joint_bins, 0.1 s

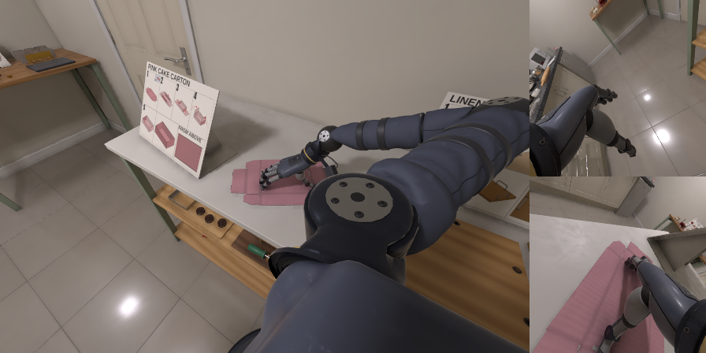R joints 78 121 -108 114 124 -37 -69, 268 -493 -5, 2 0 -100, 82 57 2, 96, tips 14 -37 105, 21 130 107, 3 131 108, -13 131 104, -31 125 83. L joints 33 12 -2 119 13 -114 9, 530 239 119, 0 0 -100, -100 0 0, 96, tips 15 12 123, 21 -106 124, 4 -106 125, -13 -107 122, -28 -104 102. Torso joints 692. Base. Head -58 46. Camera 91 -67 525, 37 -59 -72, -85 -53 0

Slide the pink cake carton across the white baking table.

128 128 128 128 128 128 128 255 128 128 128 128 128 128 129 128 128 128 128 128 128 128 128 128 128 128 128 128 128 128 255 128 128 128 128 128 128 128 128 128 128 128 128 128 128 128 128 128 128 128 128 128
